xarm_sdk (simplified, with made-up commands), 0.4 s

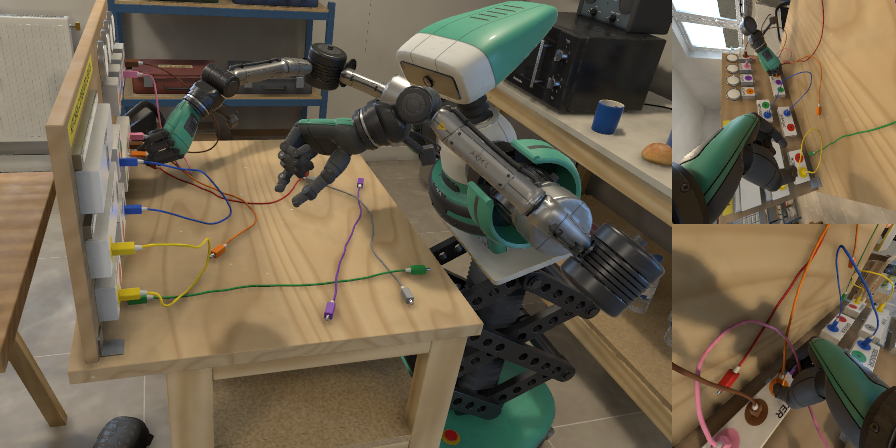R 772 -158 56, 88 -19 -44, -1 91 -41, 4, tips 15 33 124, 15 61 126, 6 43 74, -10 40 66, -21 39 60. L 551 267 179, 66 25 -71, -35 94 0, 18, tips 15 -23 124, 15 -70 125, 6 -43 74, -10 -40 66, -21 -39 59. Base. Camera 715 1016 569, -26 -83 -50, -96 25 9
right.set_servo_cartesian([772.0, -157.6, 56.3, -137.2, 52.9, -143.0])
right.set_gripper_position(38)
right.move_thumb(14.9, 32.8, 124.3)
right.move_index(15.4, 60.7, 125.7)
right.move_middle(6.1, 43.3, 74.1)
right.move_ring(-10.1, 40.4, 66.2)
right.move_little(-21.1, 38.8, 59.8)
left.set_servo_cartesian([551.4, 267.4, 179.5, 179.8, 44.9, -159.7])
left.set_gripper_position(164)
left.move_thumb(14.6, -23.2, 124.2)
left.move_index(15.0, -70.2, 125.1)
left.move_middle(6.2, -43.1, 73.9)
left.move_ring(-10.1, -40.2, 65.9)
left.move_little(-21.1, -39.0, 59.5)
base.move(0.0, 0.0, 0.0)

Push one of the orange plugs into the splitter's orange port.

right.set_servo_cartesian([772.0, -157.9, 55.8, -137.2, 52.9, -143.0])
right.set_gripper_position(0)
right.move_thumb(16.4, 48.0, 119.8)
right.move_index(18.6, 43.5, 120.3)
right.move_middle(6.0, 43.3, 72.7)
right.move_ring(-10.1, 40.4, 64.2)
right.move_little(-21.5, 38.8, 59.1)
left.set_servo_cartesian([551.5, 267.3, 179.3, 179.7, 44.9, -159.8])
left.set_gripper_position(161)
left.move_thumb(14.8, -23.0, 124.0)
left.move_index(14.8, -69.6, 125.1)
left.move_middle(6.1, -43.4, 73.8)
left.move_ring(-10.2, -40.5, 65.4)
left.move_little(-20.8, -38.9, 59.5)
base.move(0.0, 0.1, 0.0)
